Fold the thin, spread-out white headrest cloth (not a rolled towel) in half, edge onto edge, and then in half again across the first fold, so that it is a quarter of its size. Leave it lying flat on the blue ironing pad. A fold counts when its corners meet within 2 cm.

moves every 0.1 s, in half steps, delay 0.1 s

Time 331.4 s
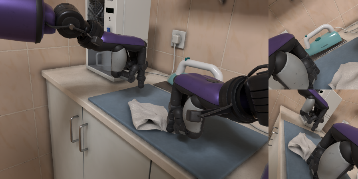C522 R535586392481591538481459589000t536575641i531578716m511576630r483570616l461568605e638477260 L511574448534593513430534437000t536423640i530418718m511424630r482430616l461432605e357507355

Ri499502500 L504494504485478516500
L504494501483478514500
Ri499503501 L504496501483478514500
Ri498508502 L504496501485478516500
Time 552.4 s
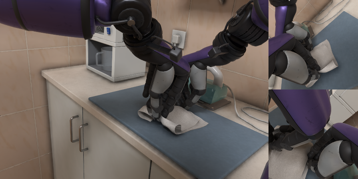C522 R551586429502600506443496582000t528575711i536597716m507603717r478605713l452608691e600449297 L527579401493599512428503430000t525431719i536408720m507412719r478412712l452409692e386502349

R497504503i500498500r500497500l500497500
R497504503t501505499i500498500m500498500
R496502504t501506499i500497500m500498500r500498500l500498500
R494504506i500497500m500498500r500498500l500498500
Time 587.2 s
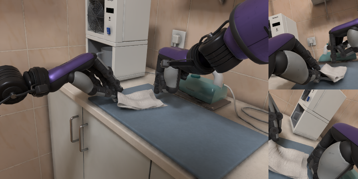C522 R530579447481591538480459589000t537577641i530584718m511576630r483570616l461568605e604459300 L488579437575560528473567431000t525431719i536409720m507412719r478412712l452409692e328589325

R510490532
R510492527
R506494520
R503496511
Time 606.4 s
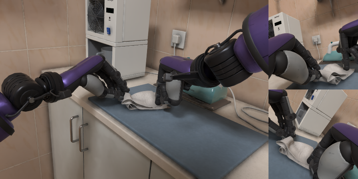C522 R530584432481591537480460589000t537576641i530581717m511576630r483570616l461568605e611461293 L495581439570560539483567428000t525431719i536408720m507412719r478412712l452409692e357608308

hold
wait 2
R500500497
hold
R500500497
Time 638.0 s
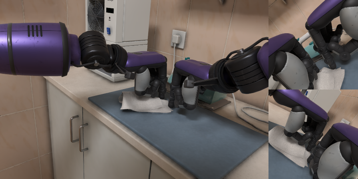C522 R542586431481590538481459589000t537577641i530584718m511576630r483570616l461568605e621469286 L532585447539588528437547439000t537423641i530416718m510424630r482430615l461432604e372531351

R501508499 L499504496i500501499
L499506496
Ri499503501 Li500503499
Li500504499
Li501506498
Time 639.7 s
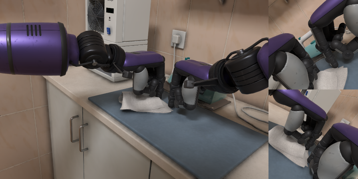C522 R542586432481590538481458589000t537577641i530585718m511576630r483570616l461568605e622469286 L530585449539588528437547439000t537423641i532425714m510424630r482430615l461432604e371531352

L490506504
R500506500i500496498 L490506504
Ri501492498 L492506503i500503499
Ri501491497
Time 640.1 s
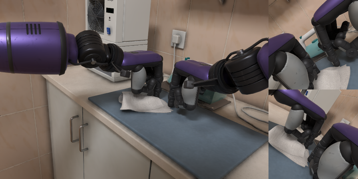C522 R542586431481590538481458589000t537577641i529589719m511576630r483570616l461568605e622470286 L529585451539588527437547439000t537423641i532428713m510424630r482430615l461432604e371530352

R501508496i501490497
Ri501491496 L497506494i500501499
Ri502489496 Li500500499
R500508494i502488495 L499504496i500499500
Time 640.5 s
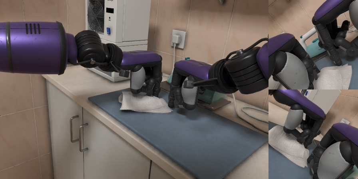C522 R542586432481590538481458589000t537577641i530584718m511576630r483570616l461568605e621470286 L528585452539588528437547439000t537423641i532429713m510424630r482430615l461432604e370530352

R500504494i501491497 L499496496
R500498494i502491496 L500488494
R503490497i501493497 L506478491i499498502
R507484498i501493497 L511476489500502503500i498491504
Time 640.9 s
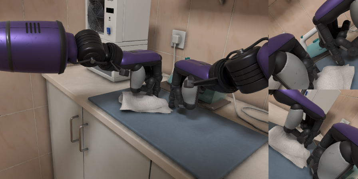C522 R542586432481590538481458589000t537577641i531577715m511576630r483570616l461568605e621469286 L528585452539588528437547438000t537423641i532428713m510424630r482430615l461432604e370529352

R516480504i500500501 L520480486i498491504
R521482507i499505502 L522490486
R520488508i499507503 L518498490i499496501
R517494505 L513500496
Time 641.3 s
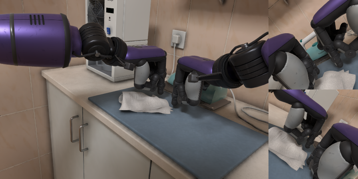C522 R545583433481591538481459589000t537576641i531577716m511576630r483570616l461568605e621467284 L532581450538589527436546439000t537423641i530418717m510424630r482430615l461432604e374525352

R509496503
Ri499504501 Li500501500
Li500502499
L498500493i500501500
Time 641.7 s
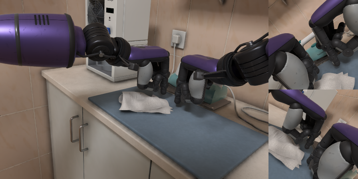C522 R548582434481591538481459589000t537576641i531580717m511576630r483570616l461568605e622467284 L534581451538589527436546439000t537423641i530416718m510424630r482430615l461432604e376525351

hold
hold
R499498496 L498500487
R496500493 L500500480
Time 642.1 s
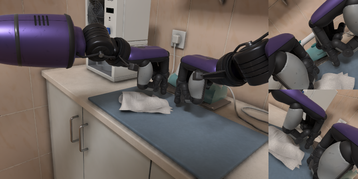C522 R547582434481591538481459589000t537576641i531580717m511576630r483570616l461568605e622467284 L534581451538588527436546439000t537423641i530417718m510424630r482430615l461432604e376525351

R493504493 L502500475
R489504492 L505502472500500500500
R486506489 L505504469
R484506488 L504508470500500500500
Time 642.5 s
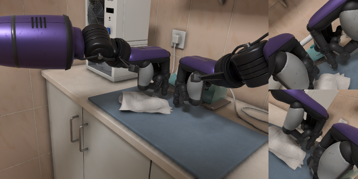C522 R546583433481591538481459589000t537576641i531580717m511576630r483570616l461568605e622467284 L534581447538588528436547439000t537423641i530417718m510424630r482430615l461432604e374527352

R484506488 L504510476
R489504489 L503518483
R491502492 L501518490
R496500493 L500512494
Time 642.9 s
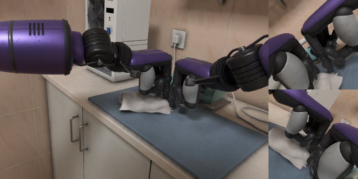C522 R543585431482591538481459589000t537576641i531580717m511576630r483570616l461568605e622468285 L535583443538588528437547439000t537423641i530417718m510424630r482430615l461432604e373530351

L500504494
R500498497
hold
hold
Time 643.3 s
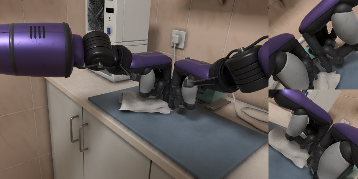C522 R542585430481591538481459589000t537576641i531580717m511576630r483570616l461568605e622468285 L535584443539588528436547439000t537423641i530417718m510424630r482430615l461432604e373531351

hold
R500500497
R500502497
R500504497
hold
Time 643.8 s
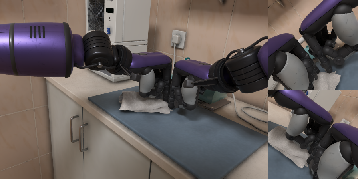C522 R542586430481591538481459589000t537576641i531580717m511576630r483570616l461568605e622469285 L535584443538588528436547439000t537423641i530417718m510424630r482430615l461432604e373531351

Ri499504501
R500504497i499505502
hold
Ri499506502
Ri499506502
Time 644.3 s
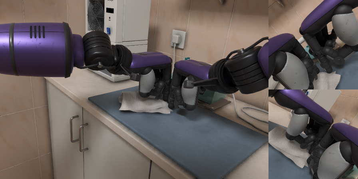C522 R542586430481591538481459589000t537576641i530581717m511576630r483570616l461568605e622469285 L535584443538588528436547439000t537423641i530417718m510424630r482430615l461432604e373531351

Ri499506502
hold
Ri499504501
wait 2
R501504499i500503501
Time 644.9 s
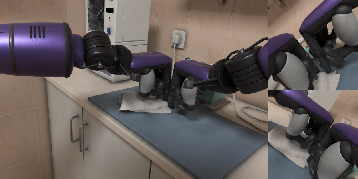C522 R542586430481591538481459589000t537577641i530584718m511576630r483570616l461568605e622469285 L535584443538588528436547439000t537423641i530417718m510424630r482430615l461432604e373531351

L499502496
hold
R500504497
L500502494
Ri499502500
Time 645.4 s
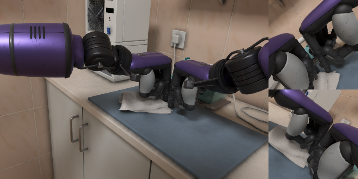C522 R542586430481590538481459589000t537577641i530585718m511576630r483570616l461568605e622469285 L535585443538588528436547439000t537423641i530417718m510424630r482430615l461432604e373531351

hold
L499500496i500499500
R500506497i499505501 L499502496
hold
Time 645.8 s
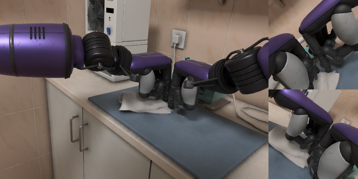C522 R542586430481590538481458589000t537577641i530583717m511576630r483570616l461568605e622469285 L535585443538588528436547439000t537423641i530416718m510424630r482430615l461432604e373531351

Ri499506502 Li500501500
Li500502500
Li500501500
Ri499504501
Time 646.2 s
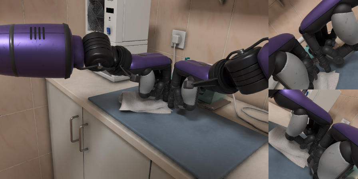C522 R542586430481590538481458589000t537577641i530585718m511576630r483570616l461568605e622470285 L535585443539588528436547439000t537423641i530417718m510424630r482430615l461432604e373531351

hold
Ri499503501 L500502494
Li500499500
L499504496
hold
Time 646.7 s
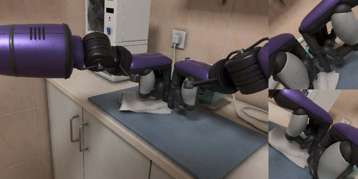C522 R542586430481590538481458589000t537577641i530585718m511576630r483570616l461568605e622470285 L535585443538588528436547439000t537423641i530418717m510424630r482430615l461432604e373531351

Ri499502500 Li499497501
hold
hold
Ri499505501
L497502503
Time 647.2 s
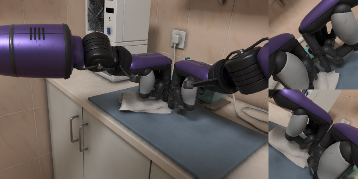C522 R542586431481590538481458589000t537577641i530583717m511576630r483570616l461568605e622470285 L535585443539588528436547439000t537423641i530417718m510424630r482430615l461432604e373531351

Ri499506502 L496502507
L494504509
Ri499505501 L496502507i500498501
L494502509
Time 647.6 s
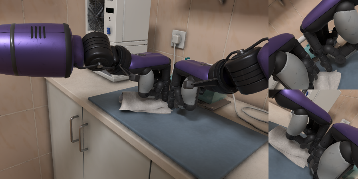C522 R542586430481590538481458589000t537577641i530585718m511576630r483570616l461568605e622470285 L535585444538588528436547439000t537423641i530417718m510424630r482430615l461432604e374531351

Ri499503500 L493504510
Ri499506501 L494504509i499499500
L494502509500500500500
Ri498508502 L494502509
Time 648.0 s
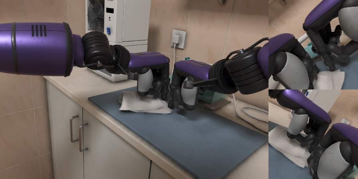C522 R542586430481590538481458589000t537577641i530584718m511576630r483570616l461568605e622470285 L534585447538588528436547439000t537423641i530415718m510424630r482430615l461432604e374530351

R501508496 L494502506i500501500
Ri498509502
R500506497i498509502
Ri498509502
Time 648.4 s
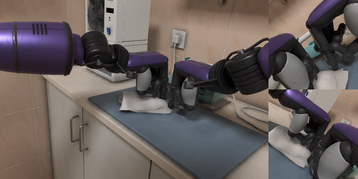C522 R542586430481590538481458589000t537577641i530585718m511576630r483570616l461568605e622470285 L533585449539588527436547439000t537423641i530415718m510424630r482430615l461432604e374529351

hold
Ri498510502 L499500496
R501502499 L499494496
R501496499i498511503 L498488493
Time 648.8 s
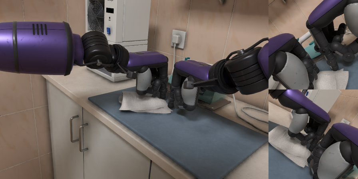C522 R542586430481590538481458589000t537577641i530585718m511576630r483570616l461568605e622470285 L533585449539588528436547439000t537423641i530416718m510424630r482430615l461432604e374529351

R503488500 L501484490
R507482501i498508502 L504484484
R511482503i500498499 L505490477
R514488503i501494498 L505498472
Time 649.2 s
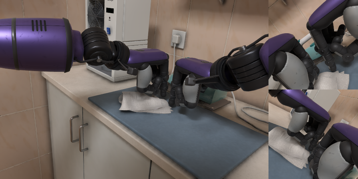C522 R543584431481591538481459589000t537577641i529591720m511576630r483570616l461568605e622468284 L534582448539588527436547439000t537423641i530416718m510424630r482430615l461432604e374527352

R516492501i501496499 L504508476
R513494501 L503512480i500501500
R510494501i500502501 L503512483
R507496498 L501508484
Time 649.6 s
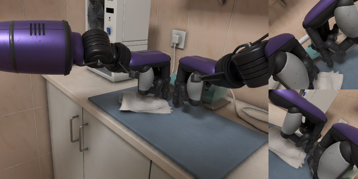C522 R546583432481591538481459589000t537577641i530584718m511576630r483570616l461568605e622467283 L535584444539588528437547439000t537423641i530416718m510424630r482430615l461432604e373529351

hold
hold
hold
L496504496
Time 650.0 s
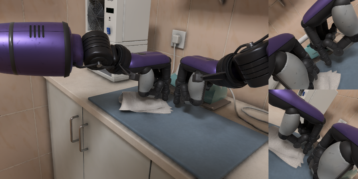C522 R547583432481591538481459589000t537577641i530584718m511576630r483570616l461568605e623467283 L535584443539588528436547439000t537423641i530417718m510424630r482430615l461432604e373530351

L496506496
hold
hold
hold
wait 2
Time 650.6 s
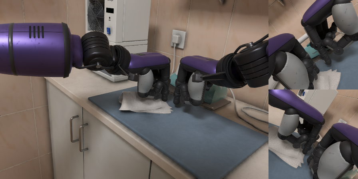C522 R547583432481591538481459589000t537577641i530584718m511576630r483570616l461568605e623467283 L534585444539588528436547439000t537423641i530416718m510424630r482430615l461432604e372530351

hold
L497502494i500499500
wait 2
Li500502500
Li500503499
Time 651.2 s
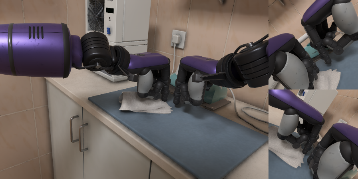C522 R547583432481591538481459589000t537577641i530584718m511576630r483570616l461568605e623467283 L534585444539588528436547439000t537423641i530415718m510424630r482430615l461432604e372531351

Li500502499
Li500501499
L500502494i500501499
Li500498501
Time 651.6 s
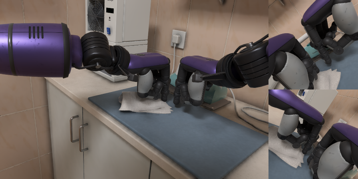C522 R547583432481591538481459589000t537577641i530584718m511576630r483570616l461568605e623467283 L534585444539588528436547439000t537423641i530416717m510424630r482430615l461432604e372531351

hold
L499500496i500501500
L497502503i501509497
L496502507i501509496
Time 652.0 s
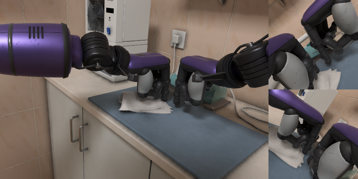C522 R547583432481591538481459589000t537577641i530584718m511576630r483570616l461568605e623467283 L534585444539588528436547439000t537423641i530416718m510424630r482430615l461432604e372531351

L493502507i501508497
L492502509i501505498
L492502509i501504498
L492504509i501508497
